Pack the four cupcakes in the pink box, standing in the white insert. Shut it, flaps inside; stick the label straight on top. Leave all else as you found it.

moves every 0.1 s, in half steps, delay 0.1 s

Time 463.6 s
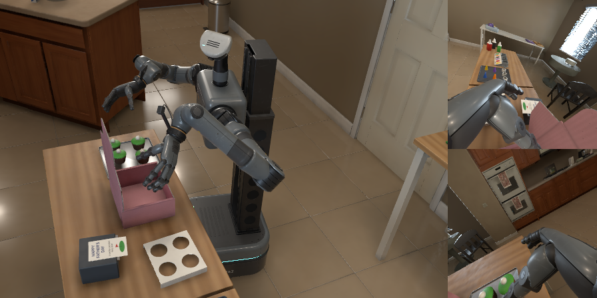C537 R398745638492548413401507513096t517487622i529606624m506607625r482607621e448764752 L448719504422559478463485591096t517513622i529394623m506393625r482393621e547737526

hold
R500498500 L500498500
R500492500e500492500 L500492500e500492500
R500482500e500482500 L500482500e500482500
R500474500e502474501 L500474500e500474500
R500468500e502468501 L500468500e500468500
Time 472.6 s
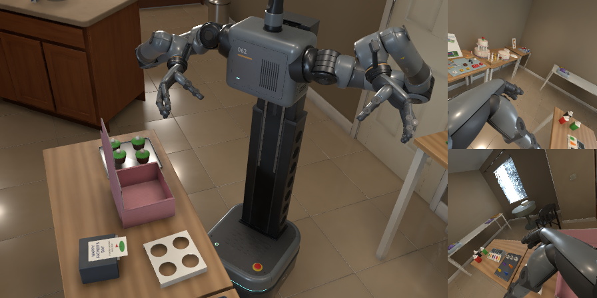C537 R469671531551548429417507445096t517487622i529606623m506607625r482607621e431689650 L595645464456559432411484544096t517513622i529394623m506393625r482393621e656663545

R497500501 L497498501 B525498415
B524498419
B522498427
B520498434
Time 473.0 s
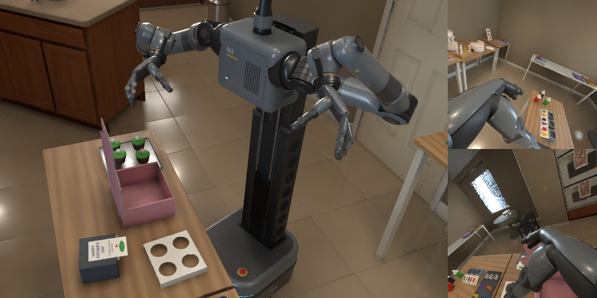C537 R444671545534548419406507466096t517487622i529606623m506607625r482607621e436689670 L551645451442559444424485563096t517513622i529394623m506393625r482393621e629663516

L504500502 B518499443
B515499454
R503500499 L504500500 B512499465
B508499476
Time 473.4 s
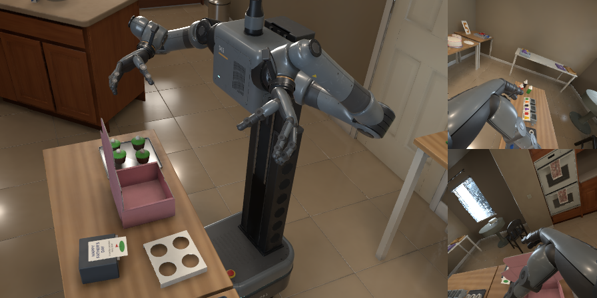C537 R430671557521548415402507480096t517487622i529606623m506607625r482607621e440689681 L522645448434559453434485574096t517513622i529394623m506393625r482393621e609663501

R504498500 B504499489
R505498498 L506498501
hold
L504500500
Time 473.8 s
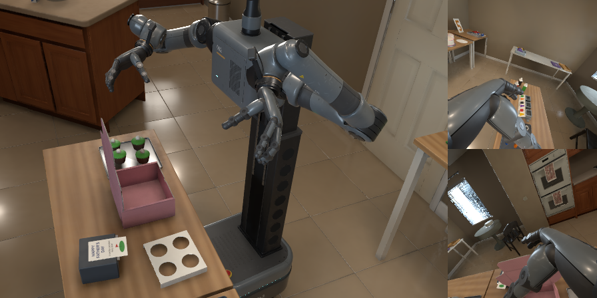C537 R429671558520548414402507482096t517487622i529606623m506607625r482607621e441690682 L519645448433559455436485575096t517513622i529394623m506393625r482393621e606663499

hold
hold
hold
hold
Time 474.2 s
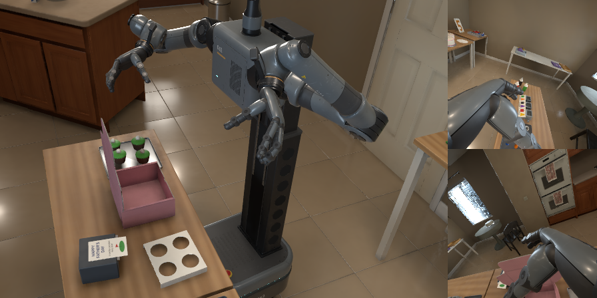C537 R429671558520548414402507481096t517487622i529606623m506607625r482607621e440690682 L519645448433559455435485575096t517513622i529394623m506393625r482393621e607663499

hold
B500500500
Lr500502501
Lr502525501
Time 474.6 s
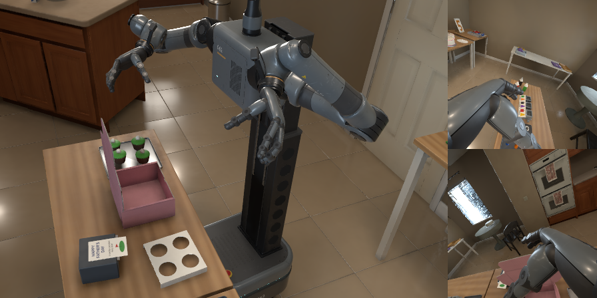C537 R429671558520548414402507481096t517487622i529606623m506607625r482607621e440689682 L519645448433559455435484575096t517513622i529394623m506393625r482393621e607663499

Lr505554485
Lr504559459
Lr502539447
hold
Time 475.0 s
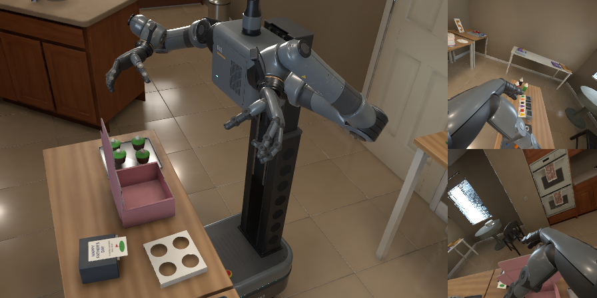C537 R429671558520548414402507481096t517487622i529606623m506607625r482607621e440689682 L519645448433559455435484575096t517513622i529394623m506393625r487458584e607663499

Lr500502484
Lr500500495
hold
Rr500498500
Rr502475501
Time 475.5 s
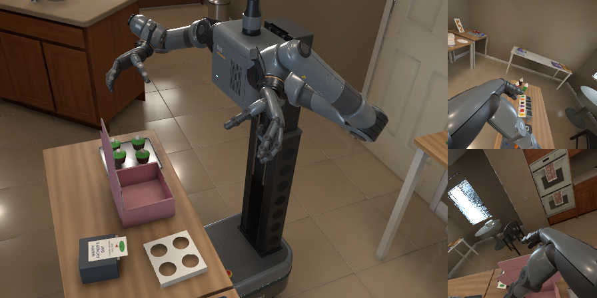C537 R429671558520548414402507481096t517487622i529606623m506607625r482606621e440689682 L519645448433559455435484575096t517513622i529394623m506393625r487460567e607663499

Rr505446485
Rr504441460
Rr502462447
Rr501486465
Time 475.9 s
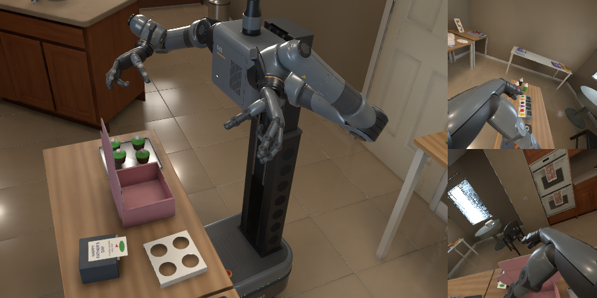C537 R429671558520548414402507481096t517487622i529606623m506607625r487542584e440689682 L519645448433559455435484575096t517513622i529394623m506393625r487460567e607663499

hold
Rr500500495
R506504501499498493500t500503501i500497501m500497500 L490506502501504503500t500497501i500503501m500503500
R535522502495492470500t500508502i499492501m500491500 L451526509507522513500t500492502i499508501m500509500
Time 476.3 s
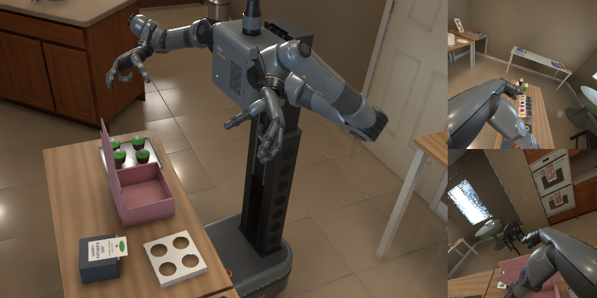C537 R430671558521547414402509481096t517488622i529605624m506606625r487540568e441690682 L518646448432559456436484575096t517512622i529395624m506394625r487460567e607663499

R561540504488488447500t500512502i499489501m500488500r500500499 L411544516513542524500t500497501i500503501m500501500
R570544504487486437500t500510501i499488500m500488500 L395548522514548530500t500486503i500505501m500508500r500499498
R569544505488484434500t500506500i500499500m500499500 L392544529516550535500t500495500i500504500m500504500r500499500
R562538506486486435500t500507500i500498500m500497500r500500499 L394532539520550541500r500500501
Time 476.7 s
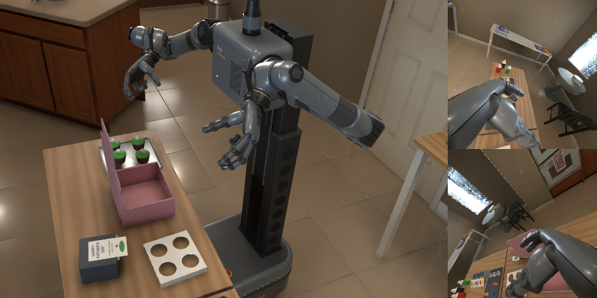C537 R445679559546525415418547469077t517500624i528593625m506594625r487540567e451701685 L496655454412545487469465589082t517501625i528402625m506402625r487459566e605670498

R555528507483490436500t500500499i500497500m500497500e573560505 L396518547521546546500t500501499i500502499m500502500
R546516507480494437500t500503500m500495500 L405502551524540550500t500492501i500503501m500507500r500500499
R536508509480496437500t500504500i500498500 L416490552525536553500t499500500i500499500m500501500r500500499
R521498511480500437500t500517500i500494500m500493499r500500498 L429476547529532555500t500502500i500500499r500501500
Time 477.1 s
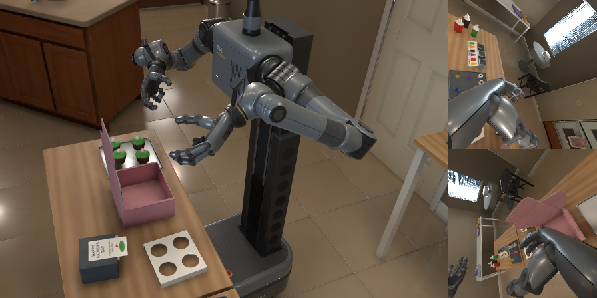C537 R455682561554487417450575456070t517504624i528590625m506591625r487540566e467712686 L475655466403510522513447583075t517498625i528405625m506407625r487460566e600679496

R512490513478504437500t500504500i500498500m500498500r500500501 L440466539533528555500t500504499i500499499r500500501
R502488514478508437500t500496500i500501500m500501500r500500501 L451460531538522555500m500499500
R492490516478512437500i500502500 L462458521540516554500
R480492517479514438500m500501500 L471458508544512551500
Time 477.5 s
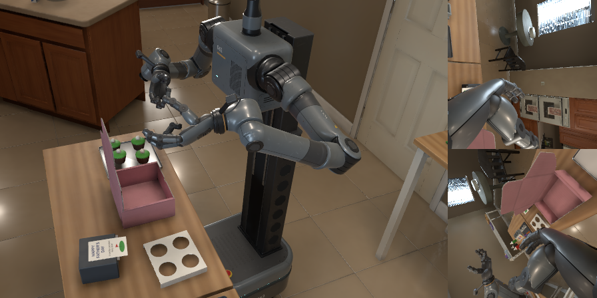C537 R455679564534451419486582445067t517506624i527589625m506589624r487540567e485719686 L464644473413464534550439562081t517502624i528404624m506404625r487460567e590693494

R470494519479516438500 L478460496547508548500
R460498522479518438500 L485464481551504546500
R454502526479520438500 L491472469553502542500
R451510527480522441500 L496484458555500538500
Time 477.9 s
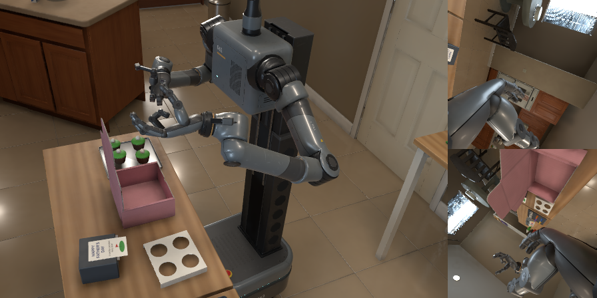C537 R447677568500433426512574434068t517504624i527589625m506589624r487540567e497722684 L461636470431430519571441540081t517502624i528404624m506404625r487460567e581703496

R448516528483524440500 L500494451558498536500
R445524530483524440500 L502506443561494530500
R443532534483526440500e555500483 L503518436561494526500
R444542537485526441500e549496487 L504532433562494524500
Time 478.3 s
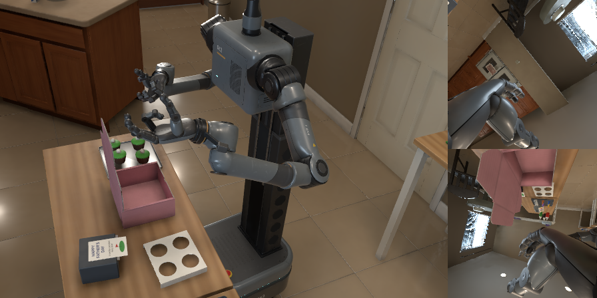C537 R431683577451436441530551419068t517504624i527589625m506589624r487540567e513722680 L462636455453415477585450514081t517502624i528404624m506404625r487460567e576707496

R445546538485526441500 L504544433563492522500
R447554538486526439500 L504558435565490517500
R452562538487526437500 L503570436567490513500
R456568538488526438500 L500584442566490511500
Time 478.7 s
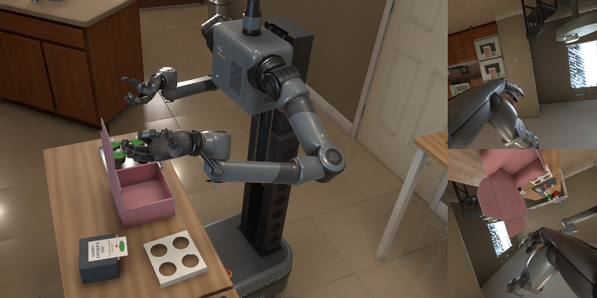C537 R419696586417461460531527409068t517504624i527589625m506589624r487540567e518720681 L463648439467431435591460496081t517502624i528404624m506404625r487460567e582692489

R462574537487526440500 L499592448565490508500
R470578534487526440500 L500600455566490506500
R478578531488524438500 L502604465567490504500
R486578529488524438500 L502610479568490503500
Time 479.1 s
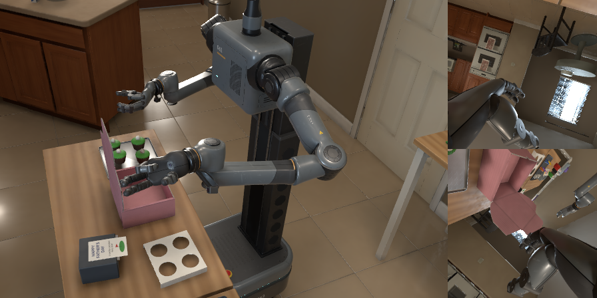C537 R411714594402501479521505402068t517504624i527589625m506589624r487540567e510713693 L463672427475470408594470485081t517502624i528404624m506404625r487460567e581689488

R493580528488524438500 L500612491567490500500
R500582522489524437500 L502612501566492497500
R507578517489522437500 L504614509566494497500
R517572511489520437500 L505614521566494497500
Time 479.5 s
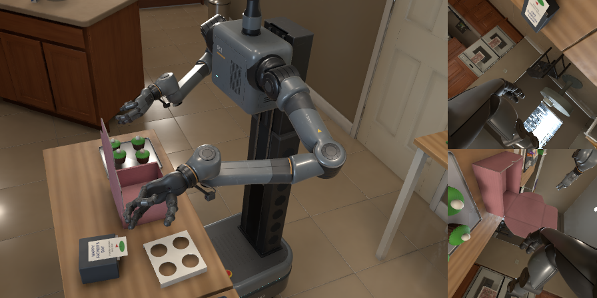C537 R411733599411546494502490400068t517504624i527589625m506589624r487540567e497705702 L463699427481519404595478477081t517502624i528404624m506404625r487460567e581686486

R523564503491520437500 L505608530565494495500
R528558498492520436500 L507602539566494493500
R532550494492518436500 L510596547564494492500
R534536490492514440500 L510582552560496492500e496472489
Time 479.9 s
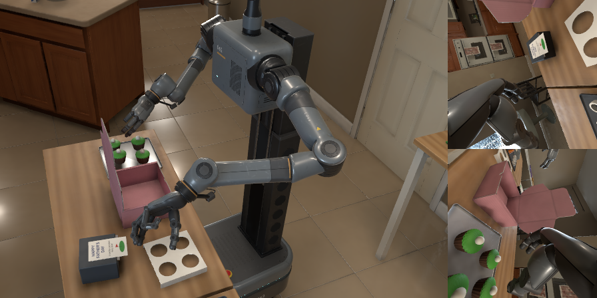C537 R418748599442582500482487403068t517504624i527589625m506589624r487540567e486702703 L465723436487563423595486472081t517502624i528404624m506404625r487460567e580683484

R534526486495512444500 L513572555557498493500
R536520482497512447500 L514566561555498492500
R534526481497510452500 L514562565554500491500
R524544487497508465500 L514558570554500491500
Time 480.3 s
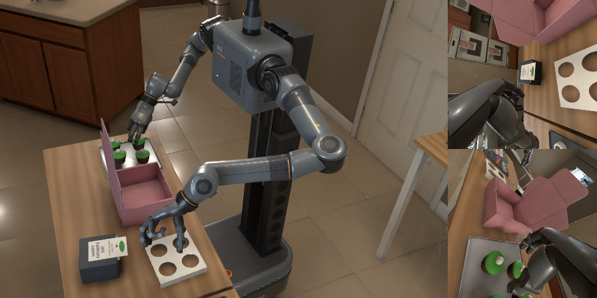C537 R427754596478598501469494405068t517504624i527589625m506589624r487540567e476700701 L468739451492589455594492468081t517502624i528404624m506404625r487460567e579679483

R513556493499504479500 L515558572554500491500
R506536496 L515560572554500491500
L513566567549500491500
R500500500 L508570542532500494500
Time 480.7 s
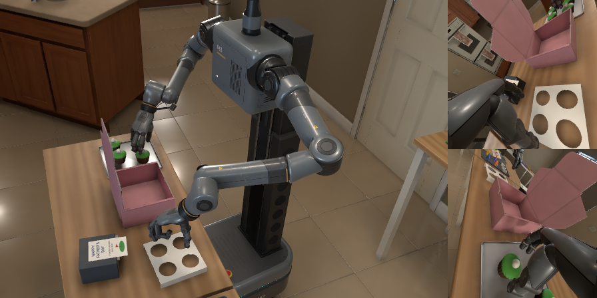C537 R429762595488599501467497406068t517504624i527589625m506589624r487540567e475703699 L471753467499600493594499466081t517502624i528404624m506404625r487460567e577683483

L505568521517500497500
L503542508
hold
L501500498
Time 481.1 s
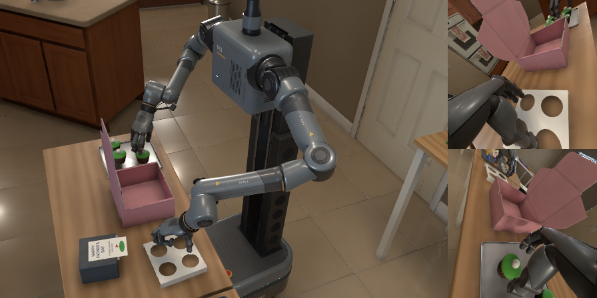C537 R429762595487599501467497406068t517504624i527589625m506589624r487540567e476703699 L472762470500600500594500466081t517502624i528404624m506404625r487460567e575688484

hold
L498504499
L495522502
L491538504500498500500
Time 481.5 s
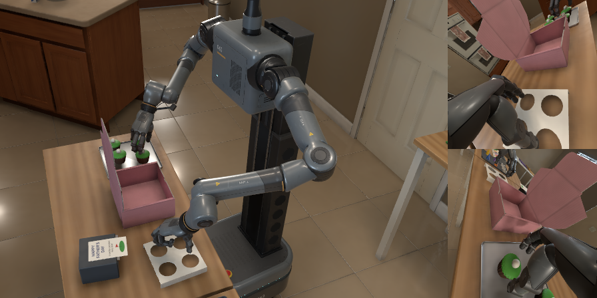C537 R429762595487599501467497406068t517504624i527589625m506589624r487540567e476703699 L471764470500600500594500466081t517502624i528404624m506404625r487460567e575690485

L491542504
L495538502
L499534502
L499528502
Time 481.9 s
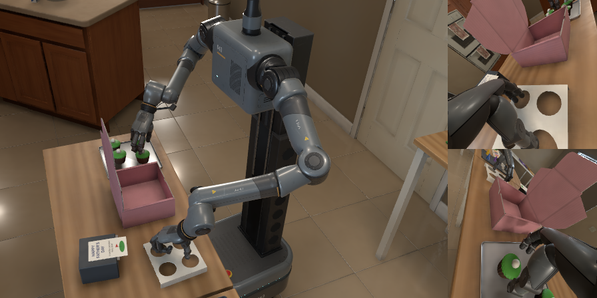C537 R429762595487599501467497406068t517504624i527589625m506589624r487540567e476703699 L470773471500600500594500467081t517502624i528404624m506404625r487460567e572695486

L500526500
L500524500
L500514500
L500504500
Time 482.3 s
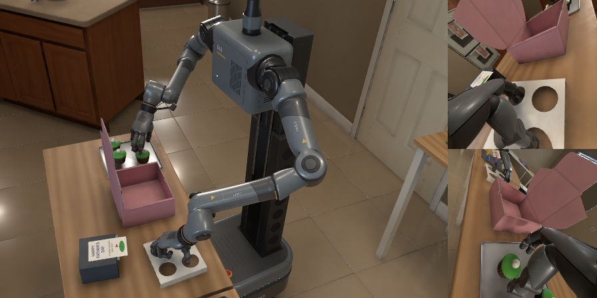C537 R429762595487599501467497406068t517504624i527589625m506589624r487540567e476703699 L470778471500600500594500467081t517502624i528404624m506404625r487460567e570697487

hold
Lt500497500i500504500m500503500
Lt500491500i499510500m500509500
Lt500498500i500502500m500501500
Lt500494500i500503500m500503500r500500498
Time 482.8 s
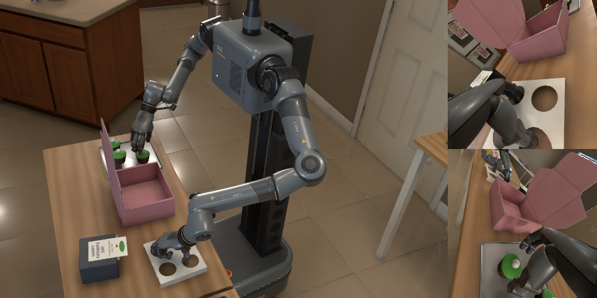C537 R429762595487599501467497406068t517504624i527589625m506589624r487540567e476703699 L470778471500600500594500467071t517497624i528410625m506409625r487460567e570697487

Lt500492500i500504500m500504499r500500497
Lt500491500m500505500r500500497
Lt500493500i500505500m500505500r500500497
Lt500494500i500505500m500505500r500500497
Lt500499500m500505500r500500503
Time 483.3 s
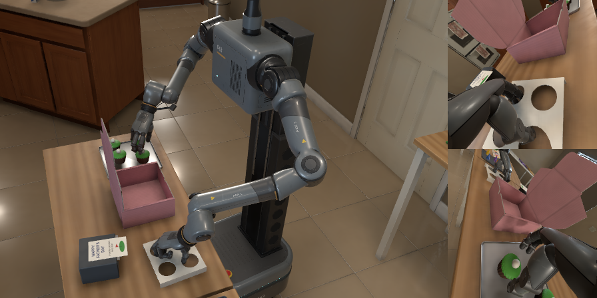C537 R429762595487599501467497406068t517504624i527589625m506589624r487540567e476703699 L470778471500600500594500467056t517488624i527416624m506414624r487459563e570697487

Lt500497500i499505500m500505500
Lt500497500i500505500m500505500
Li500505500m500505500
Lt500501500i500505500m500505500
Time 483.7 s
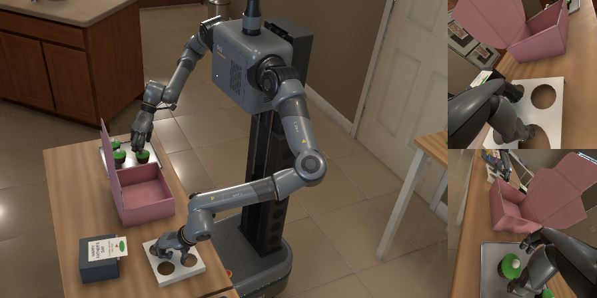C537 R429762595487599501467497406068t517504624i527589625m506589624r487540567e476703699 L470778471500600500594500467047t517484624i526421625m506420624r487460566e570697487

Li500499500m500505500
Lm500505500
Li500498500m500505500
Lm500505500
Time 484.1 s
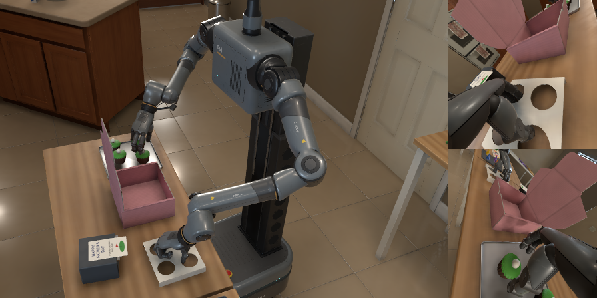C537 R429762595487599501467497406068t517504624i527589625m506589624r487540567e476703699 L470778471500600500594500467046t517486624i526422625m506426624r487460566e570697487

Lm500505500
Lt500498500m500499500
Lt500493499i500502500m500500499r500500499
Lt500490499i500504500m500502499r500500497
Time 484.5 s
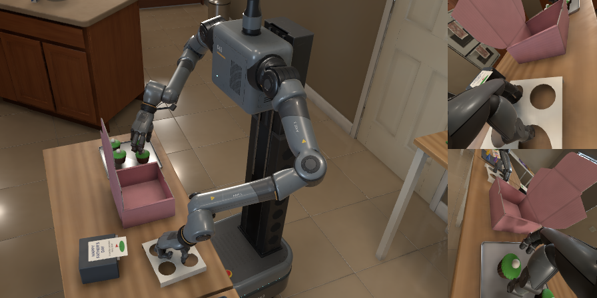C537 R429762595487599501467497406068t517504624i527589625m506589624r487540567e476703699 L470778471500600500594500467045t517486624i526421625m506429625r487460566e570697487

Lt500492499
Li500505499m500505499r500500497
Lt501493499r500500497
Li500504500
